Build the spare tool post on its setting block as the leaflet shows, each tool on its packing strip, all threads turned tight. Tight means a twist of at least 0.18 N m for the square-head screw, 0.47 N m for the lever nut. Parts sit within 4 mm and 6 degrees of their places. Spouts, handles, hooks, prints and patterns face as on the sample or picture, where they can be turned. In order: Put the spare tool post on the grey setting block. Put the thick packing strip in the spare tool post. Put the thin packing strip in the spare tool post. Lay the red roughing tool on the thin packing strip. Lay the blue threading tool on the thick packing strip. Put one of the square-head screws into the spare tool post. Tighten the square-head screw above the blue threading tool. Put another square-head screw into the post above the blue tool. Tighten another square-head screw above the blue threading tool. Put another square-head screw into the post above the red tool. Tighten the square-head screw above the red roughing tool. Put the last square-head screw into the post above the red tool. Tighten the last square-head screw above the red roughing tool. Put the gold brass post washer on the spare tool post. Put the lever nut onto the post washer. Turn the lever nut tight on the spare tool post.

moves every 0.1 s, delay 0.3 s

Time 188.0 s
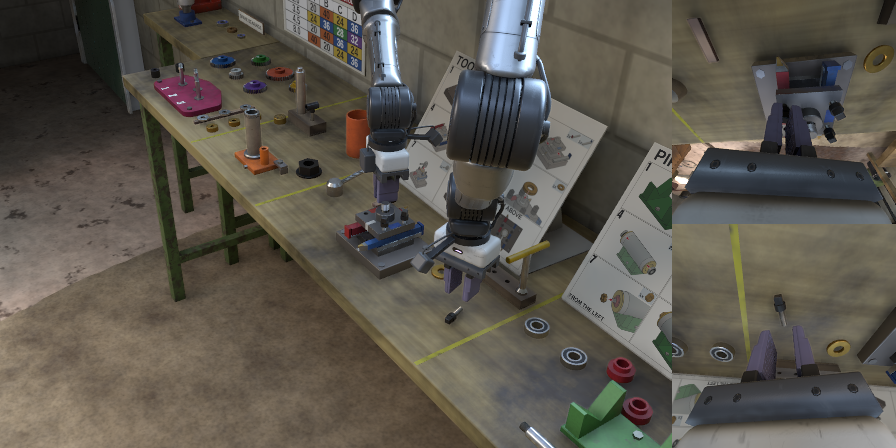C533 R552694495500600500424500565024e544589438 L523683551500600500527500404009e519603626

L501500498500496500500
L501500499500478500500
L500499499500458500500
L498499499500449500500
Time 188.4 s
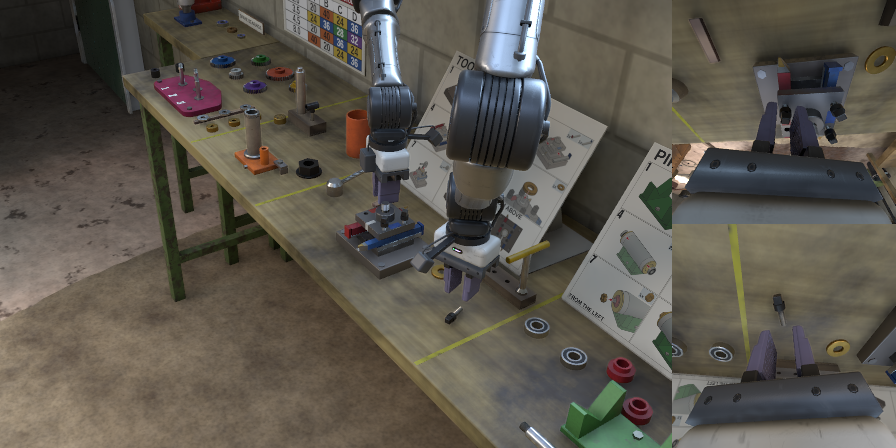C533 R552694495500600500424500565024e544589438 L523683552499600500527500404020e519603626

L499500500500447500500
L501501500500447499500
L500500500500448499500e464504489
L500500500500448500500
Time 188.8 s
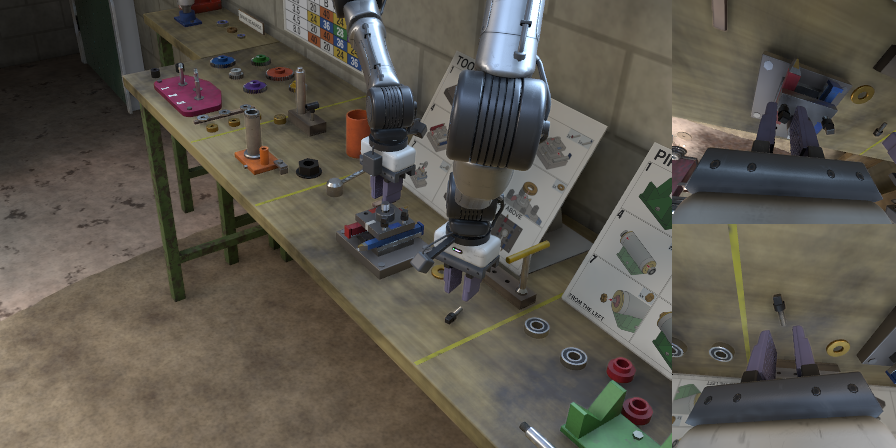C533 R551694495500600500424500565024e544589438 L523682551499600500578501437020e503607625

L501500500500448500500
L500500500500448500500
L499500500500447500500
L500500500501447500500e471500479
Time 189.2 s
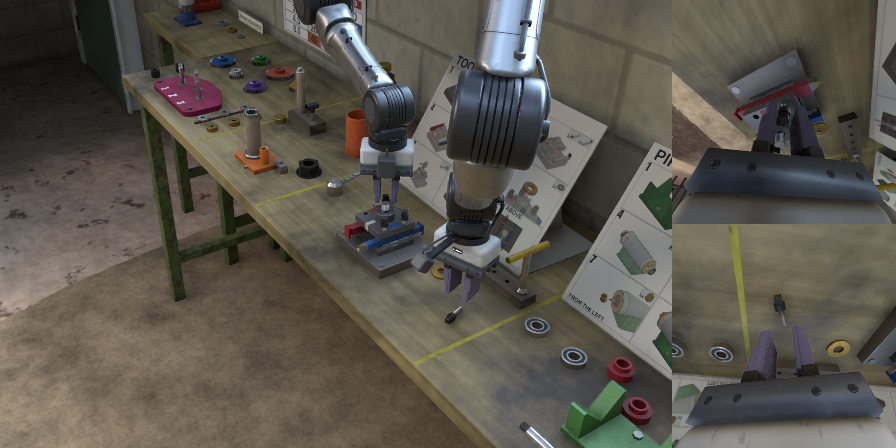C533 R552694495500600500424500565024e544589438 L523682551500600499600500500020e491608621

L500500500501447500500
L501500500500448500500
L499500499500448500500
L500500499500448499500
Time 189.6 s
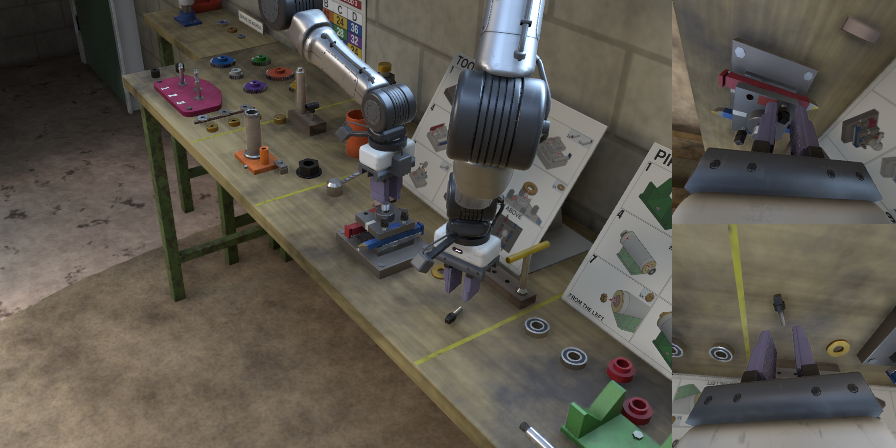C533 R551694495500600500424500565024e544589439 L523683551500600500570500571020e477608613

L500500500500451499500e479495473
L500500501500469500500
L501500501501489500500
L500500500
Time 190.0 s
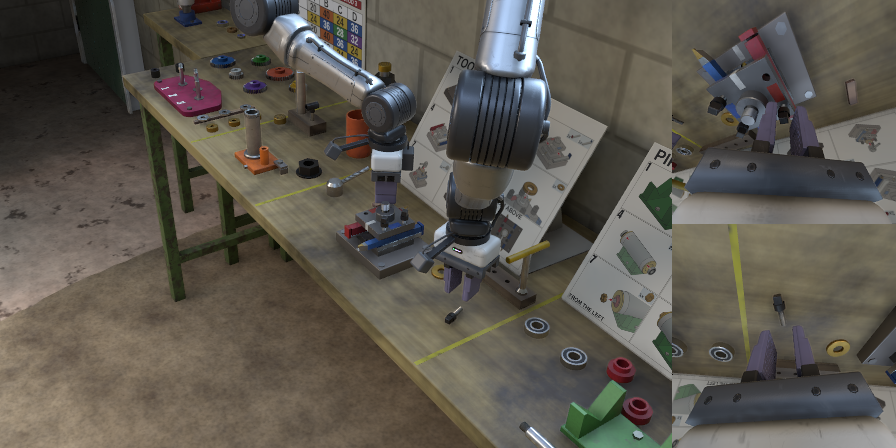C533 R552694495500600500424500565024e544589438 L523683551500600500490500600020e462606598

L499500499500500500496
L500500500
hold
hold
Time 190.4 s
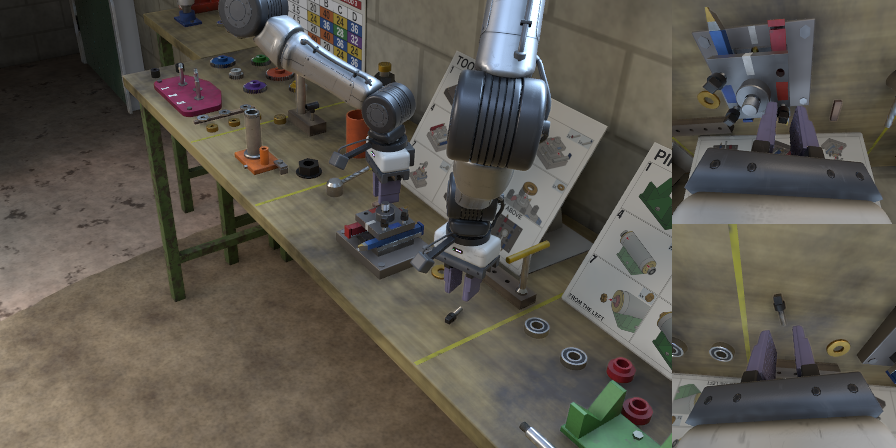C533 R552694495500600500424500565024e544589438 L523683552500600500472500596020e462606596

hold
L500500500500501500496
hold
L500500500500500500497
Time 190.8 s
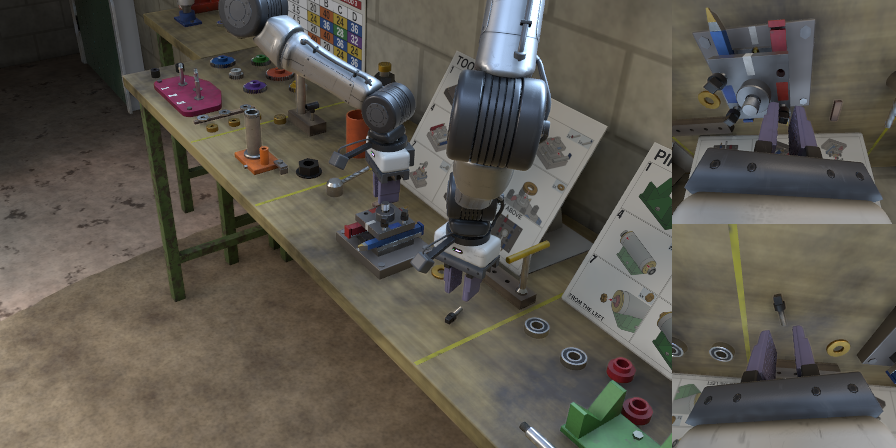C533 R552694495500600500424500565024e544589438 L523683552500600500472500596016e462606597

hold
L499500500500500500497
hold
hold
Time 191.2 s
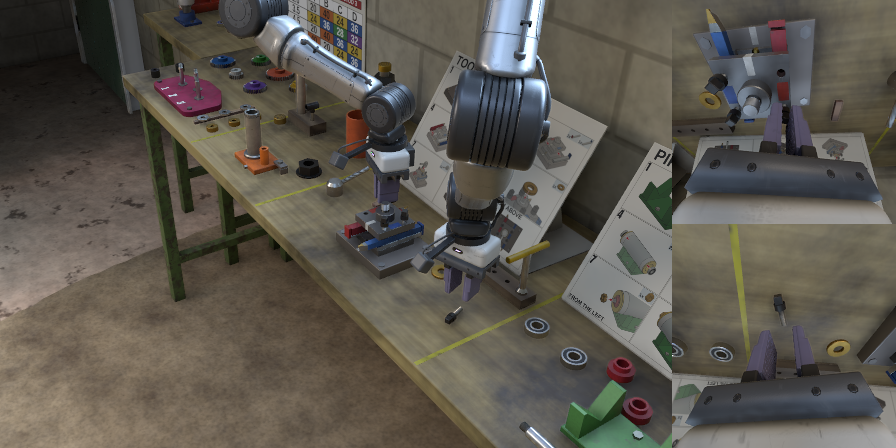C533 R552694495500600500424500565024e544589438 L523683551500600500473500596010e462606597

L500500500500504500500
L500500500500523500500
L500500500500543500500
L500500500500553500500e525505532
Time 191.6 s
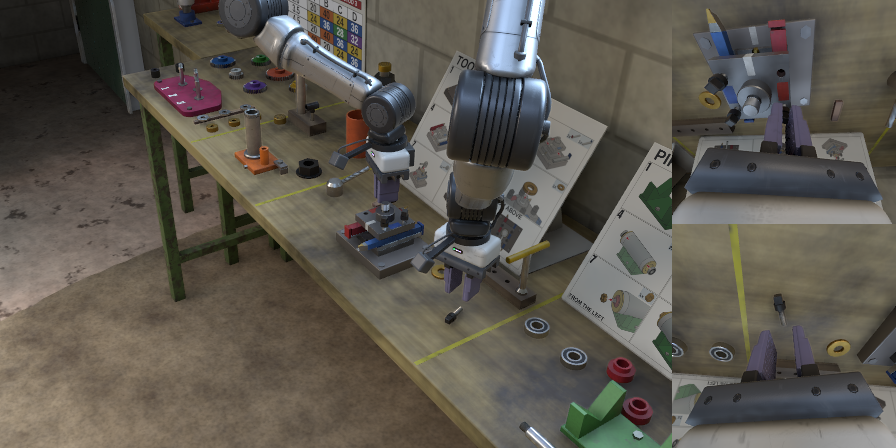C533 R552694495500600500424500565024e544589438 L523683551500600500475500597009e462606597

L500500500500555500500
L500500500500556500500
L500500500500556500500
L500500500500555500500e533500525
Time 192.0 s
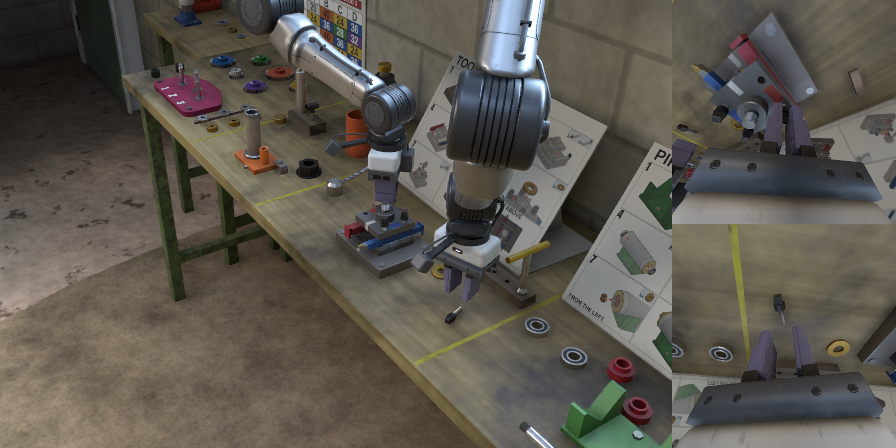C533 R552694495500600500424500565024e544589438 L523683551500600500544500590009e472608609

L500500500500555500500
L500500500500555500500
L500500500500555500500
L500500500500555500500e539496515
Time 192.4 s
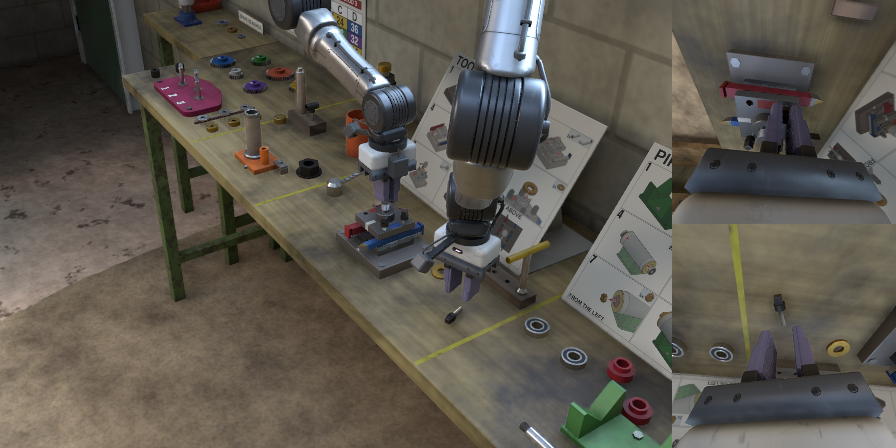C533 R552694495500600500424500565024e544589438 L523683551500600500593500537009e482609616

L500500500500555500500
L500500500500555500500
L500500500499555500500
L500500500499555500500
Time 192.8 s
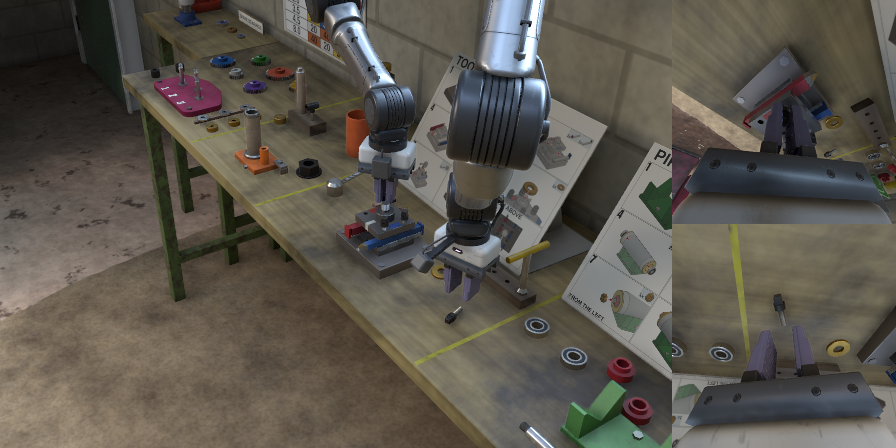C533 R552694495500600500424500565024e544589438 L523683551499600500591501458009e498607623

L500500500500556499500e528494501
L500500500500555499500e513497500
L500500500500555500500e501500500
L500500500500555500500e499500500
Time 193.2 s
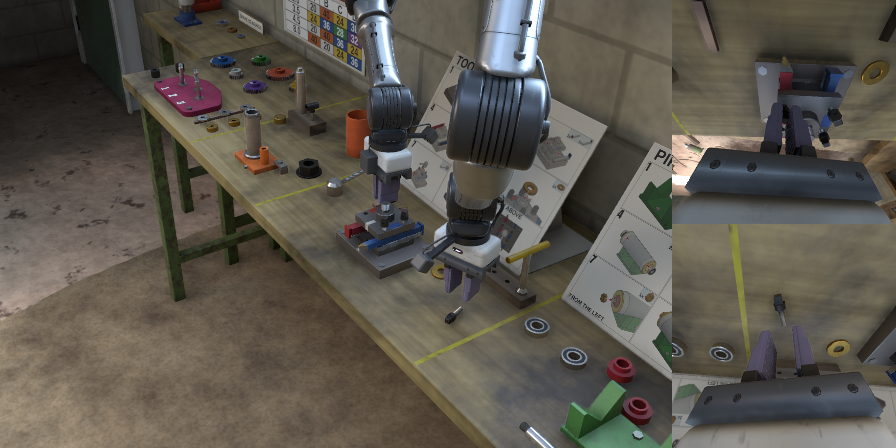C533 R552694495500600500424500565024e544589438 L523683551499600500530500405009e515604626

L500500500500556500500e499500500
L500500500500556500500e514496499
L500500499500552500500
L500500500500533500500
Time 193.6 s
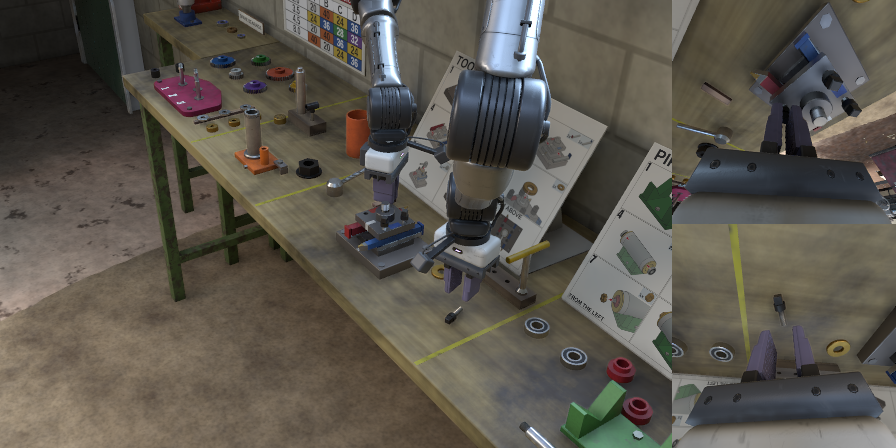C533 R552694495500600500424500565024e544589438 L523683552500600500451500413009e518604626

L500500500500513500505
L499499500500504500505
hold
hold
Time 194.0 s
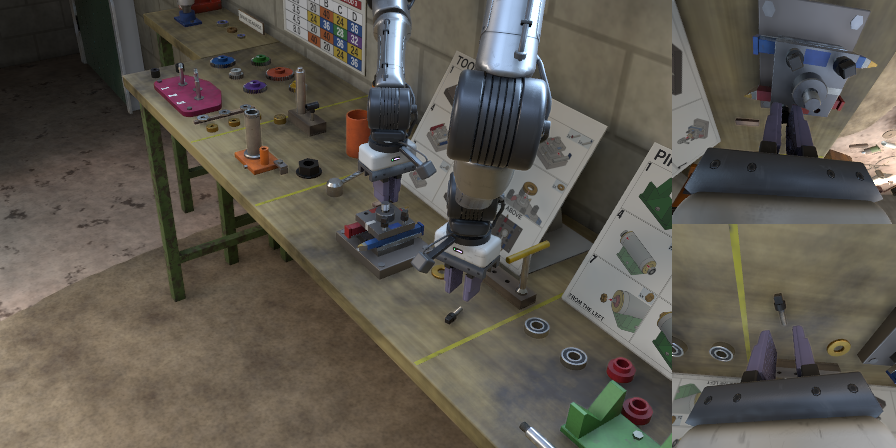C533 R552694495500600500424500565024e544589438 L523683552500600501411500455010e527601625

hold
L499499500500500500512
hold
L501500500
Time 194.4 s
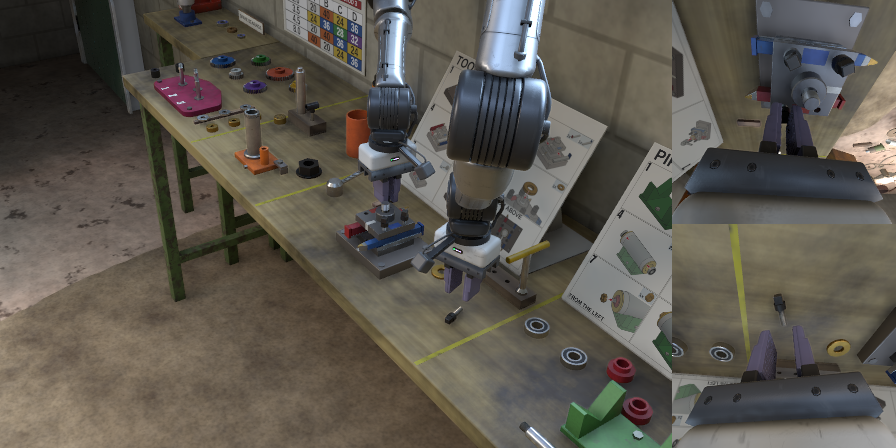C533 R552694495500600500424500565024e544589438 L523683552500600501410500456011e527601625

hold
L500498500
L500493500
L500486500
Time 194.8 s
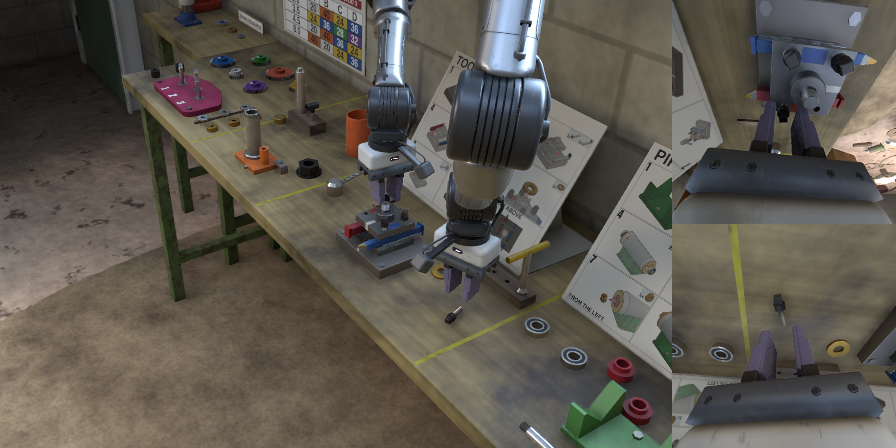C533 R552694495500600500424500565024e544589438 L523683552500600501410500456023e527601625

L500480500
L500479500
L500483500
L500490500
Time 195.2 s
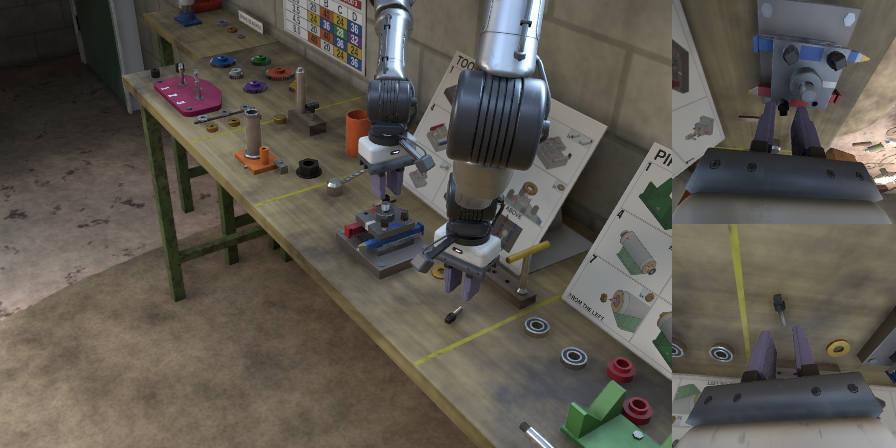C533 R552694495500600500424500565024e544589438 L523678551500600501410500456023e527601626

hold
hold
hold
R500504500
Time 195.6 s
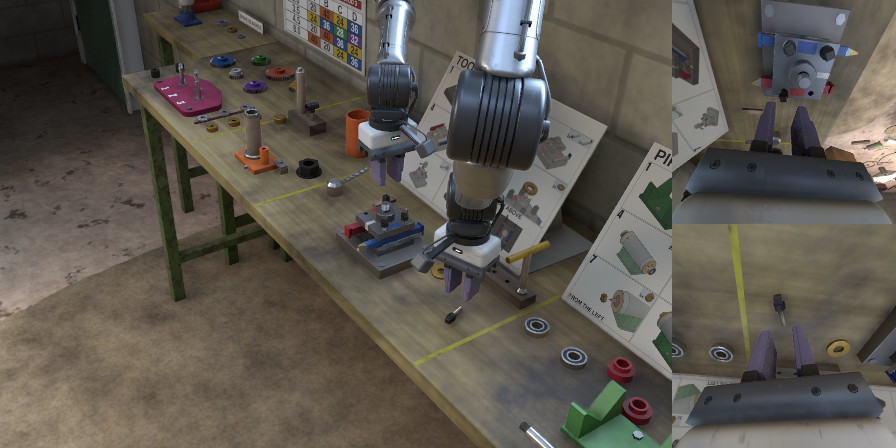C533 R552694495500600500424500565024e544589438 L523672551500600501410500456023e529599628

R500508500500501500500
R501515500500502500500
R501519500500503500500
R501519499
R500516500500501500500
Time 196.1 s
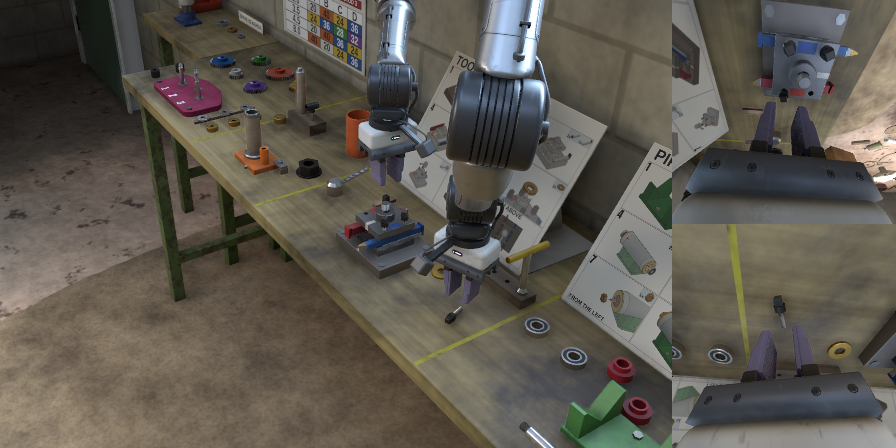C533 R552696495500600500424500565024e544590439 L523672551500600501410500456023e529599628

R500511499500501500500
R500506500
hold
hold
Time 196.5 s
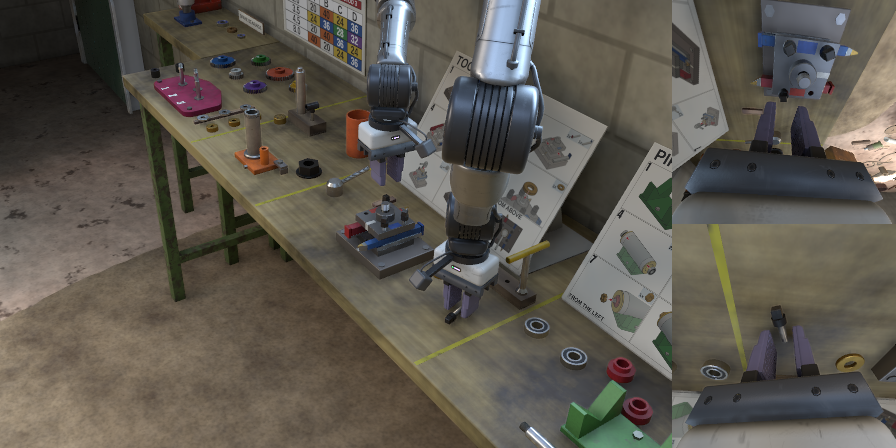C533 R552703495500600500426500567024e543593444 L523672551500600501410500456023e529599628

R500500500500500500476
hold
hold
hold
hold
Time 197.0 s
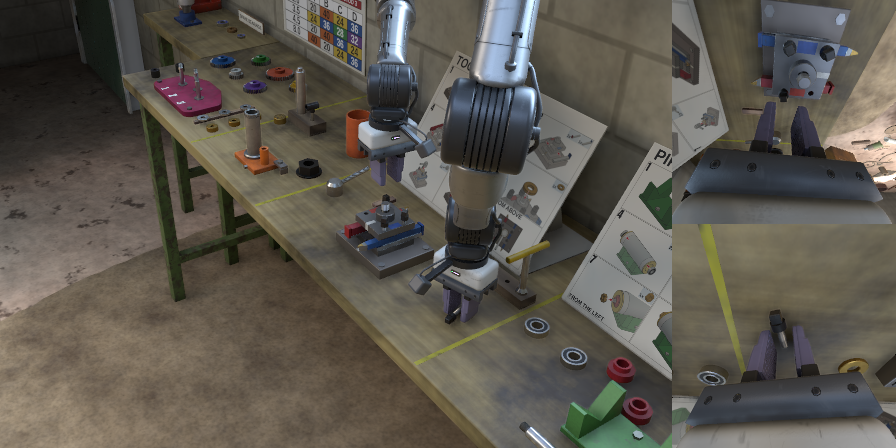C533 R552705495500600500427500568024e543594445 L523672551500600501410500456023e529599628

hold
hold
hold
R500497500
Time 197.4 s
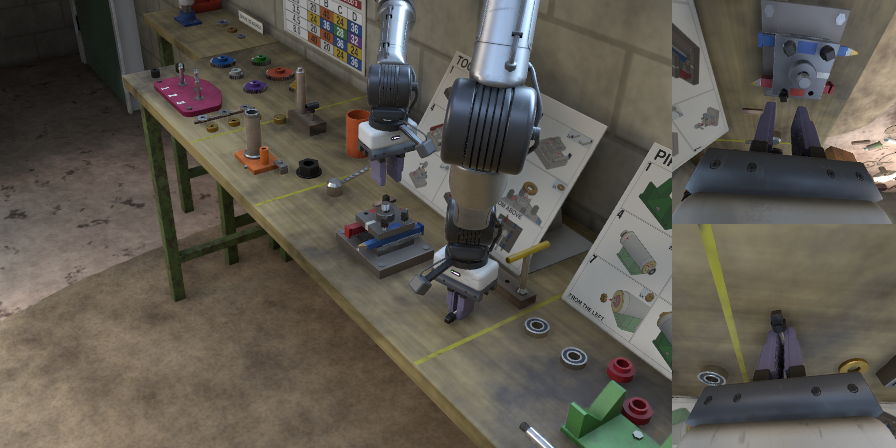C533 R552705495500600500427500568006e543594445 L523672551500600501410500456023e529599628

R500493500
R499488499500502502500 L500499500499498500500
R499484500500505503500e505493489 L500497500498496500500
R498482500500508506500e506493489 L500494499496492501500
R498482501500510508500 L500492498495488501500
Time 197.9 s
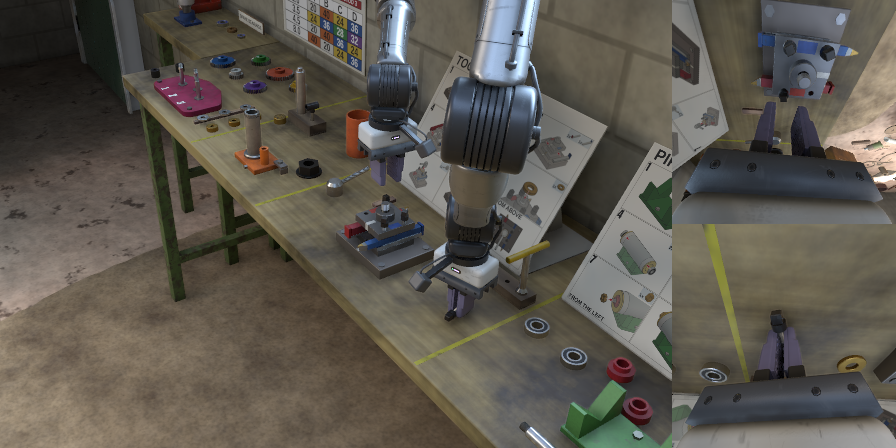C533 R552703495500600500427500568006e543594444 L523672551500600501410500456023e529599628

R497483502500512509500 L500491498494485501500
R496484503500514510500 L500490498494484501500
R495484503500515510500 L500490498494483501500
R495484504500514510500 L499490497493483501500
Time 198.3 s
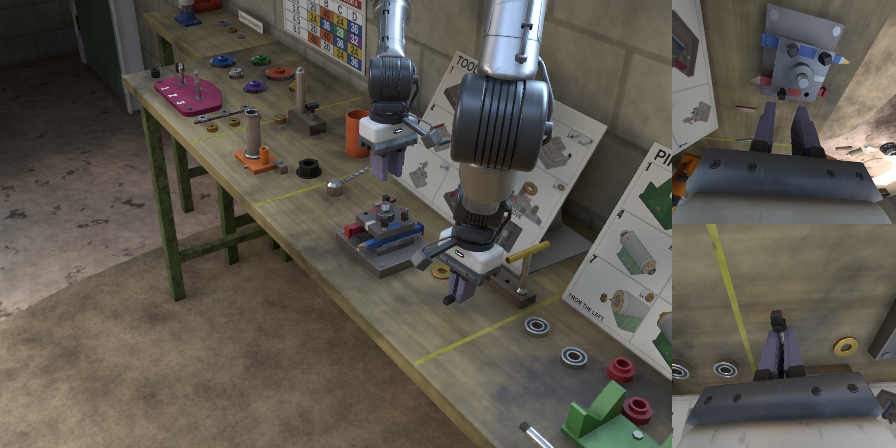C533 R551695495491600501436494577006e545590440 L523669551499600494417496444023e526599631

R495484505500514510500 L499490497493483501500
R494485506500514510500 L500490497494483501500e478502507
R493485506500514510500 L500490496494484501500e477502506
R492486507500514510500 L498490495493484501500
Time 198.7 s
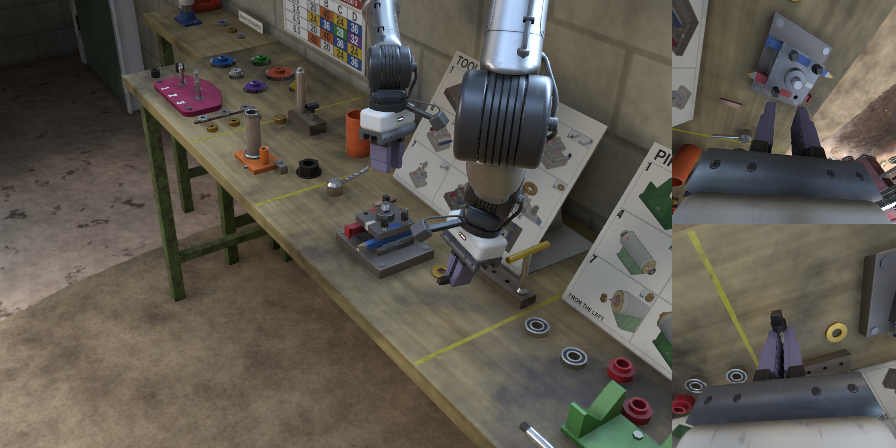C533 R549688496476597504456485589006e545588437 L522665550500599485434488426023e519599635

R492487509500514510500 L499490495493483501500
R492487510500514510500 L499490495493483501500
R491487509500514510500 L499490495494483501500
R491488510500514510500 L499491494494483501500
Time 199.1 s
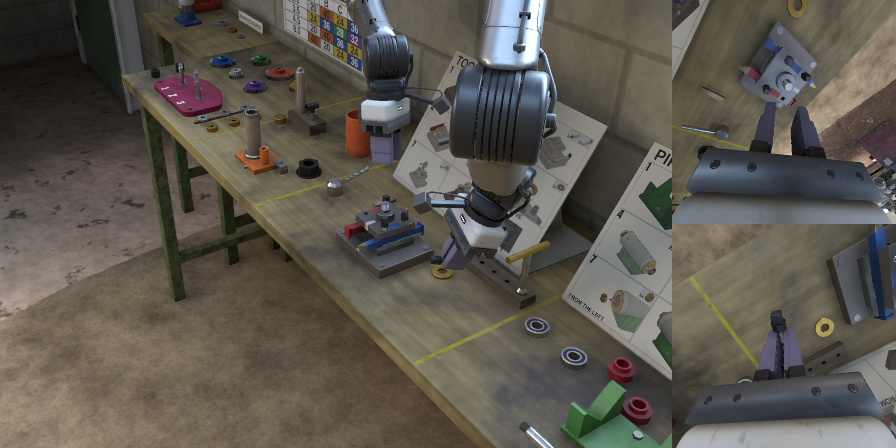C533 R546682499464593511478480596006e544586435 L522661548503597475455479413023e510600638

R490489511500514510500 L499491493493483501500
R490490512500514510500 L499492493493483501500
R489491512500514511500 L498492492493484501500
R490491512500514510500 L499492492494484501500
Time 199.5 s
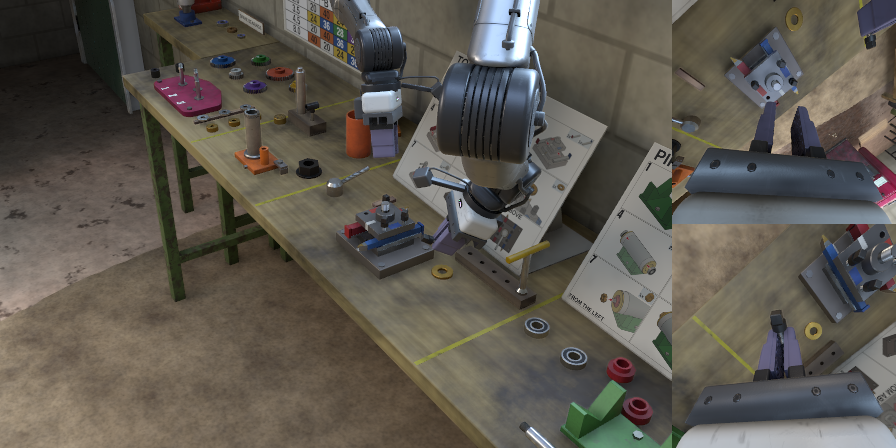C533 R542677504453586520502479598006e541586435 L522657546509594468478470407023e500600639

R490492513500514510500 L499493492494483501500
R489493513500514510500 L498494491493483501500
R489493513500515510500 L498494491493483501500
R489493513500515510500 L498494491493483501500
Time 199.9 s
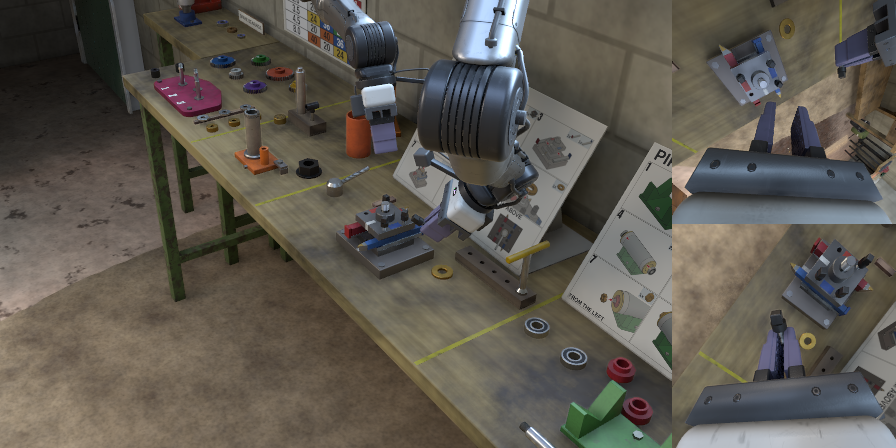C533 R538672509446579530525481595006e536585437 L521653542516591462502461408023e491601638

R489495514500514510500 L498495491494483501500
R490496514500514510500 L498496491494483501500
R490495514500514510500 L498496490493483501500
R489496513500514510500 L498497490493484501500
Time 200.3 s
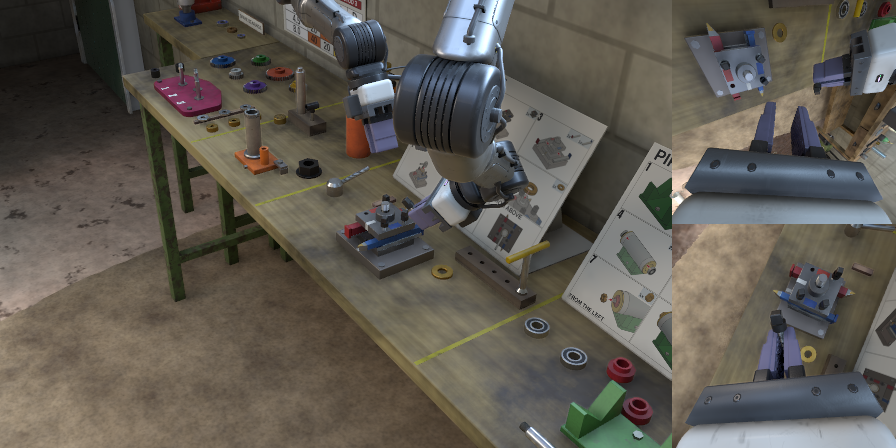C533 R533670515443570543548486587006e531585439 L520651538525587458526452416023e481602634

R490497513500513509500 L499500490494485501500
R492498511500511508500 L501504490495487501500
R495498508500508506500 L504509489497491501500
R497499505500505503500 L506513490498495500500
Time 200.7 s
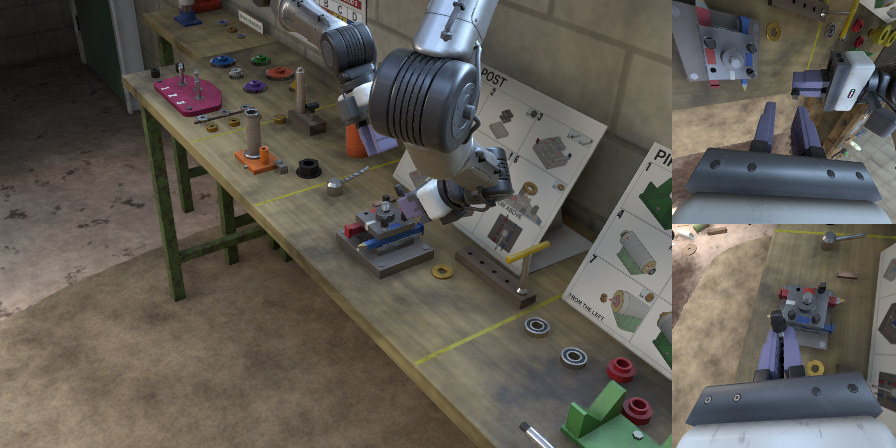C533 R529668521443561555566495575006e525585443 L520649534534584457546445430023e471602629

R499500502500502501500 L506512493
R499500500 L504508496500499500500
L502504498
R500500500500500500500
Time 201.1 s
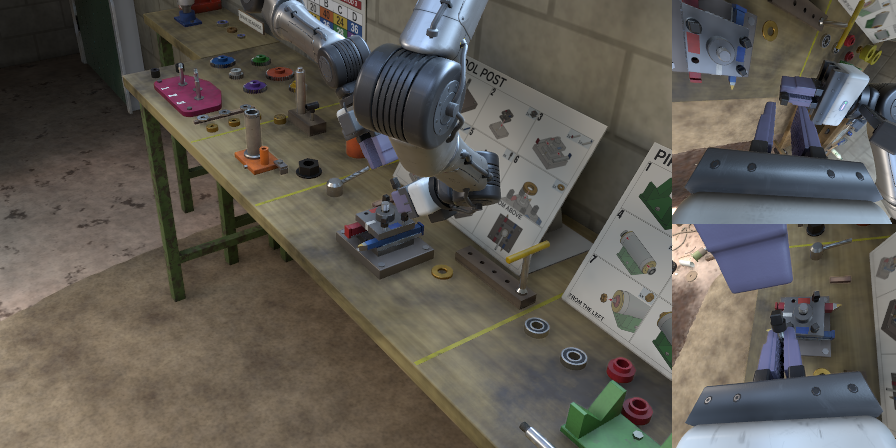C533 R527667524445557561574500567006e521585446 L521653530538582457554443439023e467603622

L500500500
hold
hold
L500501499
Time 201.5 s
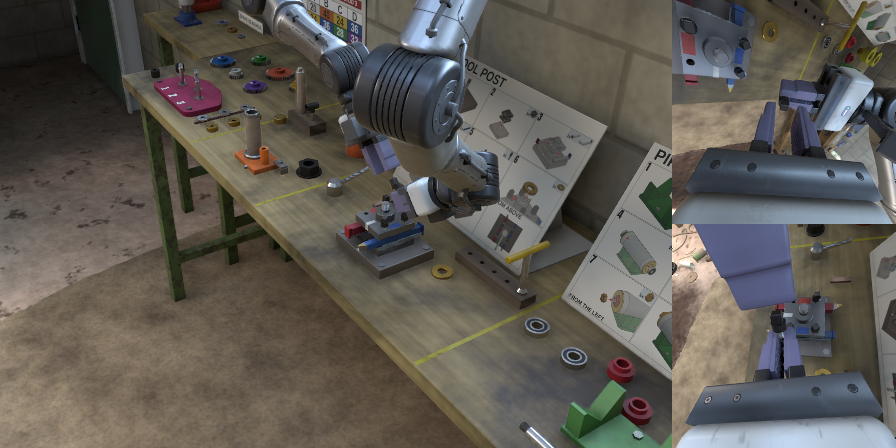C533 R527667524445557561574500567006e520585446 L522655529538582457555443439023e467604621

L501503499500501500500
L502506497
L504508496500501500500
L504508495
L504508496500501500500
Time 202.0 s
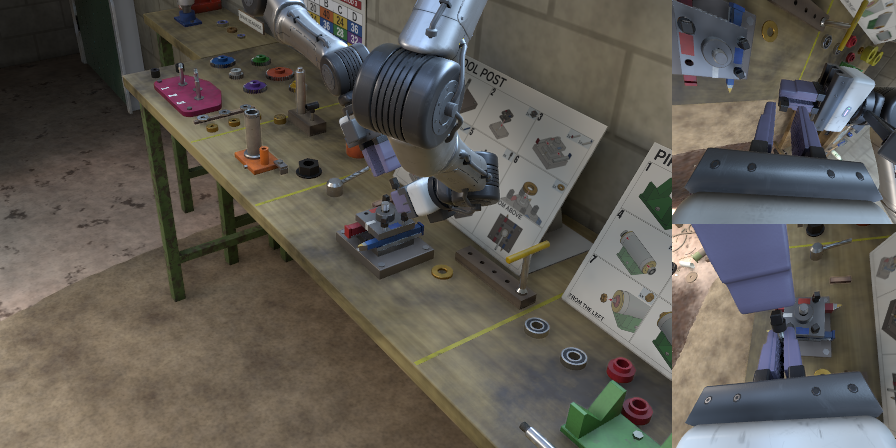C533 R527667524445557561574500567006e520585446 L523656529538582457554443438023e468604620

L503506497
L502504498499501500500
hold
hold
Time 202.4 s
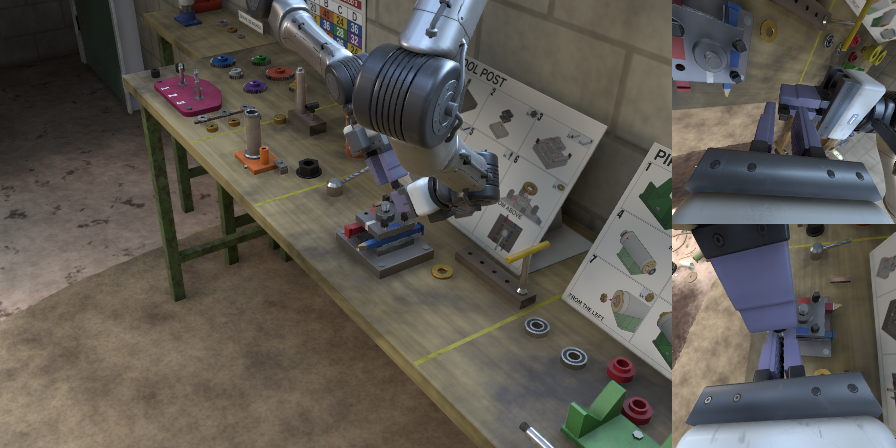C533 R527667524445557561574500567006e520585446 L524659527537582457554443438023e470605619

hold
L499500500500500500478
hold
L500500500
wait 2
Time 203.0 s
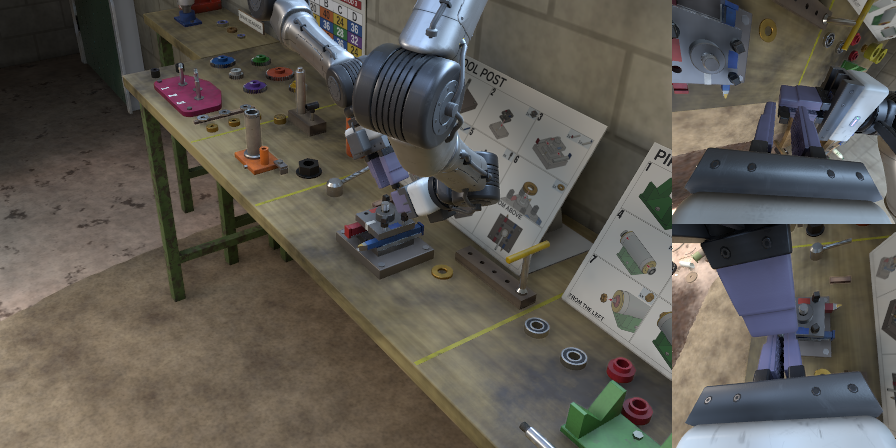C533 R527667524445557561574500567006e520585446 L524660526537582456553442438023e471606618

hold
hold
hold
hold
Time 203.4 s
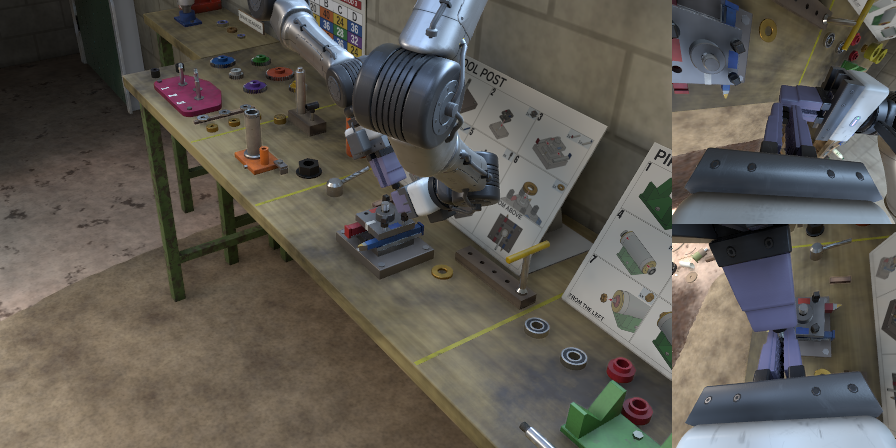C533 R527667524445557561574500567006e520585446 L524660526537582456553442438009e471606618

hold
R500500500500500500518
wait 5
R501500498
R504502495
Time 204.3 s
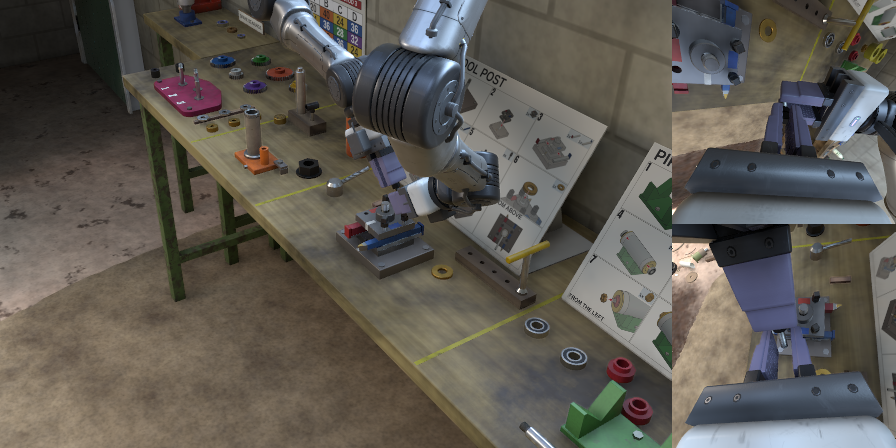C533 R527667524445557561574500567023e520585446 L524660526537582456553442438009e471606618

R509503490500499500526
R514503486500498499500
R517501485501495497500 L499500501501499501500
R517499486502491495500 L498501503501498502500
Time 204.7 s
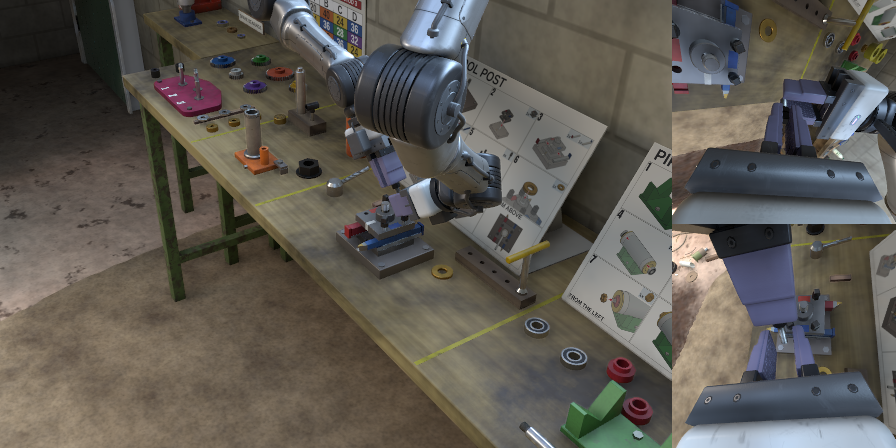C533 R528668522445557561574500567024e521585445 L524660526537582456553442438009e471606618

R518496488502488493500 L497502506502495503500
R518495489502486492500 L495503511504492506500
R517495489503485492500 L493504513505490508500
R518497490503484492500 L492505515505489510500
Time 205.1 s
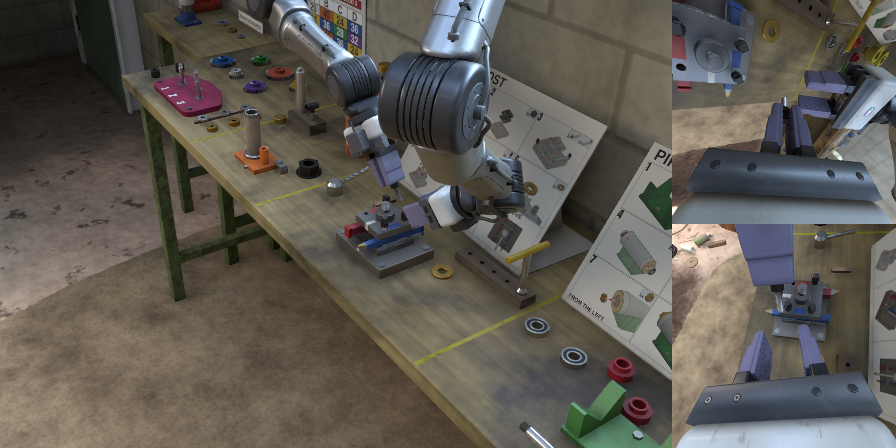C533 R535668516442559556567495574040e527585441 L524660527536583457556444438009e471606618

R519498490503484491500 L492507516506488510500
R520498490503484491500 L492508516506487510500
R519499489502484492500 L491508515506487510500
R520500490502484492500 L492509515506487510500
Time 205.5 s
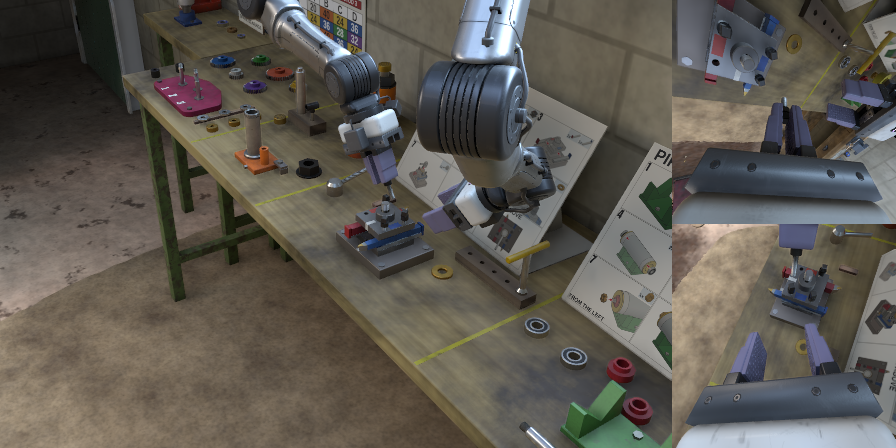C533 R543666512439565545547485587050e537585437 L521662533531590469571456445009e466605617

R519500491503486492500 L492510514506488510500
R517500491503487493500 L493511512505488510500
R513500492502489494500 L493513511505488510500
R510500495501492496500 L494514510506487511500
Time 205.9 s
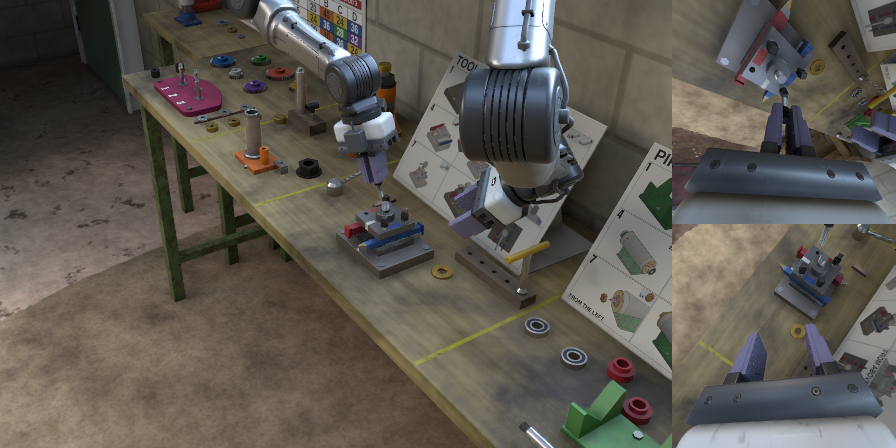C533 R552666507438572532520476595050e549585433 L517667541521597484587474458009e462604613

R505500497500496498500 L494514508506488510500
R502500499500499499500 L496513505505489509500
L497511504504491507500
L499508502503494505500
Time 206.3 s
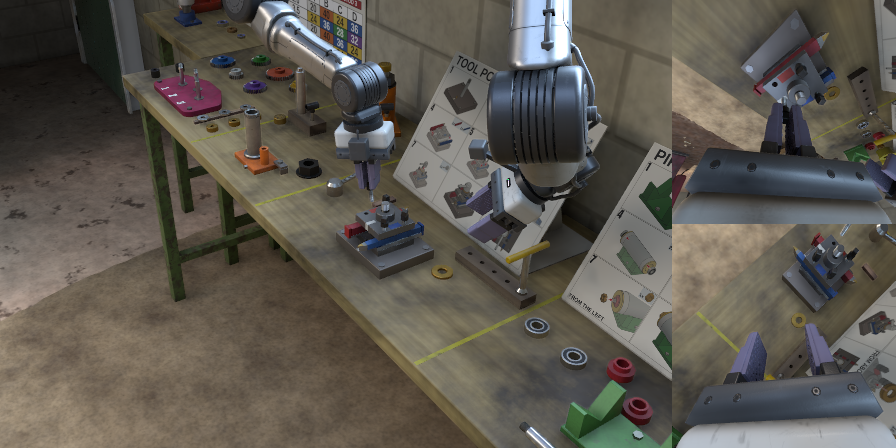C533 R556666504439575526507473596050e554585432 L515672544509599494595489472009e461604610

L499504501502497503500
hold
hold
L500503499
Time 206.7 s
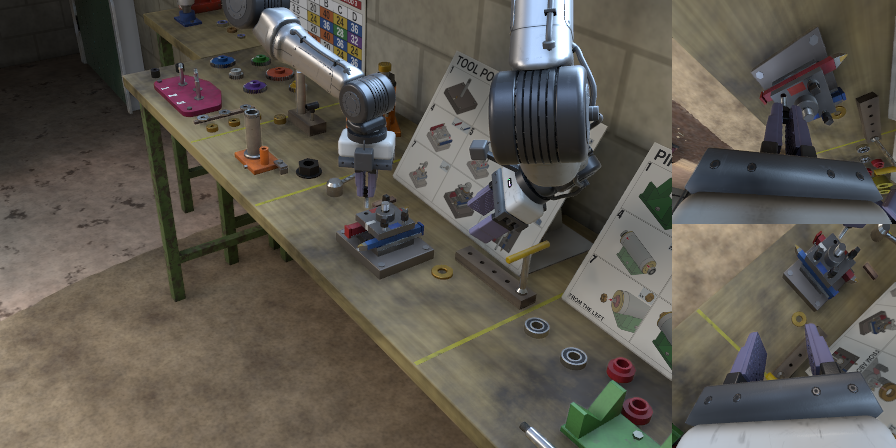C533 R556666504440576525507473596050e554585432 L513676546500600500599500483009e462605605

L500506499
L500506499
L499506500500496500500
L500504500500479500500
